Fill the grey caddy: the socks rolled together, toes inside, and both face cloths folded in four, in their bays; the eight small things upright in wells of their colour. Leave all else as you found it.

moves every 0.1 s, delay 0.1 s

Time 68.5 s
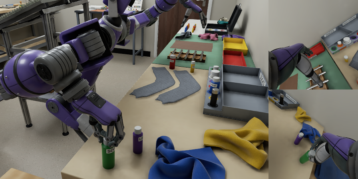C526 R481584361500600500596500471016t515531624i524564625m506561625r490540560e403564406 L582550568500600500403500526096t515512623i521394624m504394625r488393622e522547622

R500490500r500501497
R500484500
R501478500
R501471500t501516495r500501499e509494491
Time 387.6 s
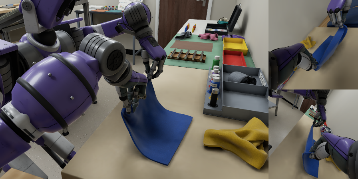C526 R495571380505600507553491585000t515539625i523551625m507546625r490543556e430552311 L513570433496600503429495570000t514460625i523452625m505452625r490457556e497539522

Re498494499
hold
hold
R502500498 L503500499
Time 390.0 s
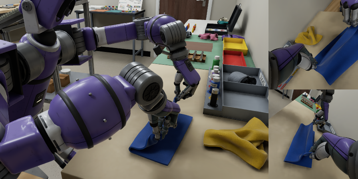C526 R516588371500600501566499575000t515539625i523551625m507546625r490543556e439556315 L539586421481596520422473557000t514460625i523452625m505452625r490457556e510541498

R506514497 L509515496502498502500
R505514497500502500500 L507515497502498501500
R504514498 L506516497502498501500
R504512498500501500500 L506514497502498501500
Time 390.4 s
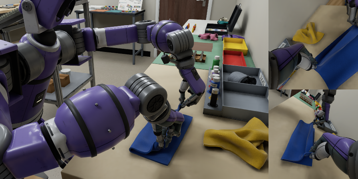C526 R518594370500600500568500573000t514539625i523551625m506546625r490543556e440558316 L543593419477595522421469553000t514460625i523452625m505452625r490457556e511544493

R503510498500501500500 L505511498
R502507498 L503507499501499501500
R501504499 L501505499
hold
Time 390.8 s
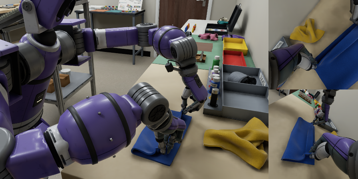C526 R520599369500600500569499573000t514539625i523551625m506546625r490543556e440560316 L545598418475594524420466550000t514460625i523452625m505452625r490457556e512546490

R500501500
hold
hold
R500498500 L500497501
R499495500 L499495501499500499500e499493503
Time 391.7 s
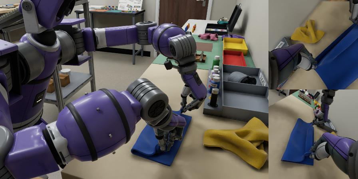C526 R519594370501600500569499573000t514539625i523551625m506546625r490543556e440558316 L544594419477595523420468551000t514460625i523452625m505452625r490457556e511544493

R497481502500501501500 L495484503498502498500
R497481502 L495484503498501498500
R496482502 L494484503498501498500
R493483503499500500500 L493485504498502499500
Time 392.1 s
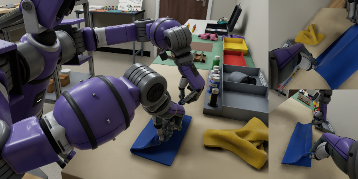C526 R518586370500600500569500572000t514539625i523551625m506546625r490543556e440555316 L542587420481596520420473554000t514460625i523452625m505452625r490457556e510541496

R490484504e496489497 L491486505498502499500
R488486505 L490487505498502498500
R487487505 L489488505498502497500
R486488505 L487489505498502498500
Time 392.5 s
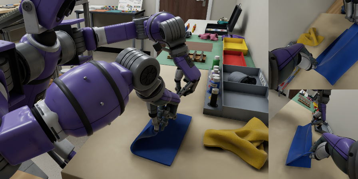C526 R513579372500600499569500572000t514539625i523551625m506546625r490543556e438551315 L538581422485597517421477557000t514460625i523452625m505452625r490457556e509540501

R486489505 L487491506498502498500e494493512
R486488506 L487491506498502498500e494493512
R486489506 L487490506498502498500
R485490506 L487490506497503498500
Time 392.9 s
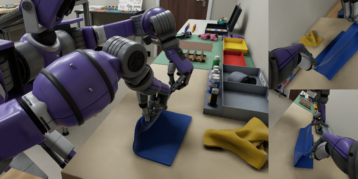C526 R507574375500600500569500572000t514539625i523551625m506546625r490543556e436548314 L532576424489598514422482560000t514460625i523452625m505452625r490457556e506538506

R484492506 L487492506497503499500
R484495507 L486493506497503499500
R483499508 L485496507497503498500
R483502508 L484498508497503498500
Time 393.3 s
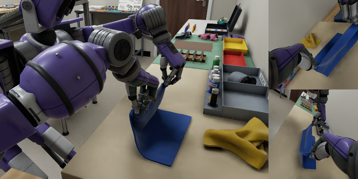C526 R500571378500600499569500572000t514539625i523551625m506546625r490543556e433547312 L526573427492599510424487564000t514460625i523452625m505452625r490457556e503538512

R482504508 L484500508497503498500
R483505507 L484502507497503498500
R486509506 L486504506497503499500
R489512505 L488507506497502500500
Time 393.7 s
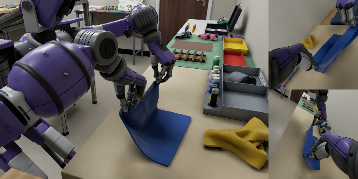C526 R493572381500600500569500572000t514539625i523551625m506546625r490543556e430548311 L520573430496600506427493568000t514460625i523452625m505452625r490457556e500539517

R492513503 L491509504498501500500
R496512501 L495510502
R498510500 L498508501
R499506500 L499505501
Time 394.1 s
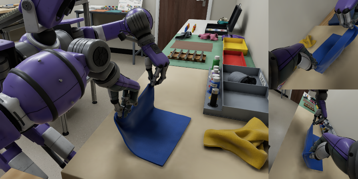C526 R490578383500600500569500572000t514539625i523551625m506546625r490543556e428550310 L516577431496600503428495569000t514460625i523452625m505452625r490457556e498541521

hold
hold
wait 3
R498502500 L499502500500501500500
R497504501499499499500 L498504500
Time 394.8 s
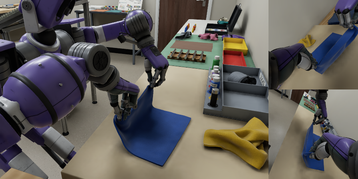C526 R489579383500600500569500572000t514539625i523551625m506546625r490543556e427551310 L516578431496600503428495569000t514460625i523452625m505452625r490457556e498542521

R495507502499498498500 L497507501500502500500
R493509502498497498500 L497509501501502500500
R493511502497496497500e494499498 L502509498502501501500
R495513501497496496500e495501499 L509507495503499501500
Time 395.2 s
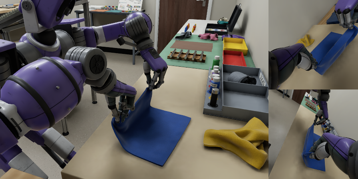C526 R487583384503600497567500575000t514539625i523551625m506546625r490543556e425552309 L515581431496600505429494571000t514460625i523452625m505452625r490457556e498543521

R503510497497498496500 L513506493504498501500e509497488
R510506494496499496500 L514505493504497502500e509496486
R514503493496500496500 L514504493503497502500e508499488
R515503493497500497500 L514505493503498502500e508498486
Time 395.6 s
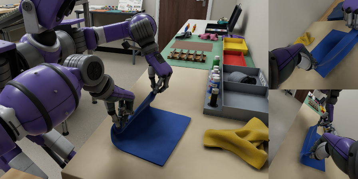C526 R489586382509599493564500577000t515539625i523551625m506546625r490543556e425553309 L519584429493599509428489568000t514460625i523452625m505452625r490457556e501543517

R514503493498500497500 L513506493504498502500e508499486
R514503492498500498500 L513505493503497502500
R514504492499500499500 L513505493503497502500
R514504493 L513506493503498502500
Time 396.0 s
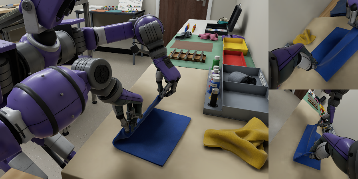C526 R495588379513599489564500577000t515539625i523551625m506546625r490543556e427553310 L525586426489598514425483564000t514460625i523452625m505452625r490457556e505543510

R514504492 L513506493503498502500
R514504492 L514506494503497502500
R514505492500500500500 L513506494503497502500
R514506492501500501500 L512507494503498502500
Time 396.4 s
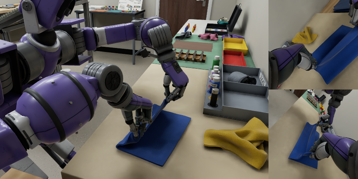C526 R502589376513599489564500577000t515539625i523551625m506546625r490543556e429555311 L531589423485597518424477560000t514460625i523452625m505452625r490457556e508543504

R514506492501500502500 L513507494503498502500
R514506493501500502500 L513508494502498502500
R514507493502500502500 L512508494502498502500
R514508492502500502500 L512508494502498502500
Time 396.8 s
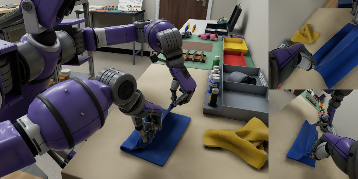C526 R508593372510599492564500577000t515539625i523551625m506546625r490543556e432557312 L537592420480596522422471556000t514459625i523452625m505452625r490457556e511544496

R513509493502500502500 L512509494502498501500e503499488
R512509494502500502500 L511510495502498501500
R510509495502500502500 L509508496501498501500
R508507496502500502500 L507508497501498501500
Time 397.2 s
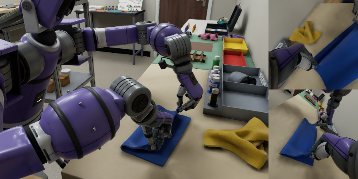C526 R514596369506600495564500577000t514539625i523551625m506546625r490543556e435559314 L542596418477594524422467553000t515459625i523452625m505452625r490457556e512545491

R506505496 L505505498
R504503498500501501500 L503503499
L502501499500500500500
R500501500500500500500
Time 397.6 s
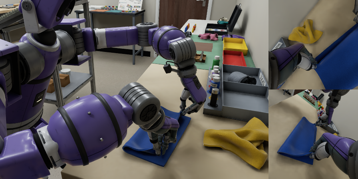C526 R516598368504600497564500577000t514539625i523551625m506546625r490543556e437560315 L543598417476594524421466551000t515459625i523452625m505452625r490457556e512546489

L500500500
hold
hold
hold
R500500499 L501501500
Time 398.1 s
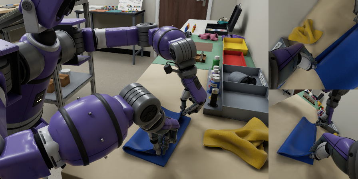C526 R516599368504600497564500577000t514539625i523551625m506546625r490543556e437560315 L544598417476594524421466551000t515459625i523452625m505452625r490457556e512546489

L502501499
R500501499 L503501499
R500501499 L503501499
hold
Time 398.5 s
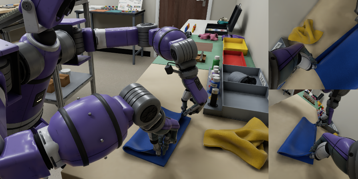C526 R516599368504600497564500577000t514539625i523551625m506546625r490543556e436560315 L545599416476594525421466551000t515459625i523452625m505452625r490457556e512546489

hold
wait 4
Rt504528487i498490495m498491493 Lt503473488i497511495m500509494r500500501
Rt502510495i500503500m500505499r500498504 Lt502491495i501495501m501496498r500502504
Rt500488499i500514500m500517500r500497507 Lt500513499i501483501m500480500r500502508
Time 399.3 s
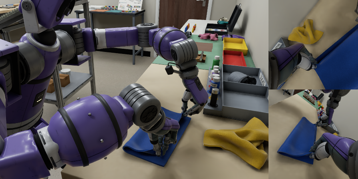C526 R516599368504600497564500577000t515539625i524552625m507548624r490542557e436560315 L545599416476594524421466551000t515458624i524450626m507450625r490458557e512546488

Rt500480500i500521501m501525501r500499506 Lt500521500i500478500m499481500r500500507
Rt498477500i499521499m499524501r500499506 Lt498524500i499480498m499479500r500501506
R500500500t499488500i500512500 Lt499512500i500489499m500490500
Rt500497500i500503500m499504500 Lt500503500i500497500m500496500
